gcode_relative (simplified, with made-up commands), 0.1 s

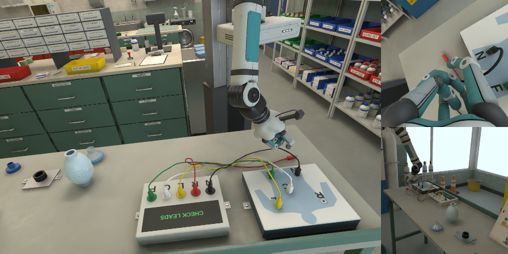R 519 -167 925, 13 57 -81, -16 -79 -59, 24, tips 0 32 90, 20 -6 146, -3 -11 124, 8 -14 107, -19 -6 147. Base. Camera 933 -630 1381, -79 27 -54, 38 92 -10

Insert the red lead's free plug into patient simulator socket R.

G91 G1 X-0.2 Y2.2 Z-10.4 A3.5 B-0.6 C0.0 S29.4
